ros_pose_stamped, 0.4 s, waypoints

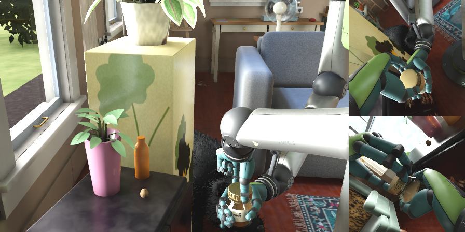R 380 148 7, 17 99 -3, 99 -17 1, 25, tips 15 28 122, 20 72 123, 4 64 123, -12 68 120, -27 84 111. L 380 120 57, 0 0 -100, 13 99 0, 44, tips 25 -18 124, 22 -77 126, 6 -77 125, -10 -43 56, -22 -42 51. Camera 523 795 492, 1 -93 -36, -100 -1 0
right_pose: {position: {x: 0.3799, y: 0.1483, z: 0.0074}, orientation: {x: -0.546, y: -0.465, z: -0.534, w: 0.448}}
right_gripper: {position: 0.0252}
right_thumb: {thumb_x: 0.0153, thumb_y: 0.0277, thumb_z: 0.1215}
right_index: {index_x: 0.0204, index_y: 0.0717, index_z: 0.1232}
right_middle: {middle_x: 0.0043, middle_y: 0.0641, middle_z: 0.1231}
right_ring: {ring_x: -0.0123, ring_y: 0.0683, ring_z: 0.1202}
right_little: {little_x: -0.0269, little_y: 0.0843, little_z: 0.1105}
left_pose: {position: {x: 0.3796, y: 0.1202, z: 0.0568}, orientation: {x: 0.065, y: 0.998, z: 0.000, w: 0.001}}
left_gripper: {position: 0.0441}
left_thumb: {thumb_x: 0.0250, thumb_y: -0.0178, thumb_z: 0.1244}
left_index: {index_x: 0.0218, index_y: -0.0774, index_z: 0.1256}
left_middle: {middle_x: 0.0056, middle_y: -0.0766, middle_z: 0.1248}
left_ring: {ring_x: -0.0098, ring_y: -0.0428, ring_z: 0.0561}
left_little: {little_x: -0.0218, little_y: -0.0415, little_z: 0.0509}

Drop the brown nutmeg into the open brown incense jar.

right_pose: {position: {x: 0.3805, y: 0.1441, z: 0.0072}, orientation: {x: -0.549, y: -0.464, z: -0.534, w: 0.445}}
right_gripper: {position: 0.0097}
right_thumb: {thumb_x: 0.0201, thumb_y: 0.0600, thumb_z: 0.1093}
right_index: {index_x: 0.0200, index_y: 0.0526, index_z: 0.1193}
right_middle: {middle_x: 0.0044, middle_y: 0.0588, middle_z: 0.1210}
right_ring: {ring_x: -0.0120, ring_y: 0.0648, ring_z: 0.1194}
right_little: {little_x: -0.0276, little_y: 0.0877, little_z: 0.1094}
left_pose: {position: {x: 0.3784, y: 0.1231, z: 0.0560}, orientation: {x: -0.305, y: 0.952, z: 0.003, w: 0.005}}
left_gripper: {position: 0.0291}
left_thumb: {thumb_x: 0.0207, thumb_y: -0.0618, thumb_z: 0.1074}
left_index: {index_x: 0.0202, index_y: -0.0487, index_z: 0.1177}
left_middle: {middle_x: 0.0065, middle_y: -0.0546, middle_z: 0.1177}
left_ring: {ring_x: -0.0099, ring_y: -0.0430, ring_z: 0.0560}
left_little: {little_x: -0.0211, little_y: -0.0407, little_z: 0.0516}
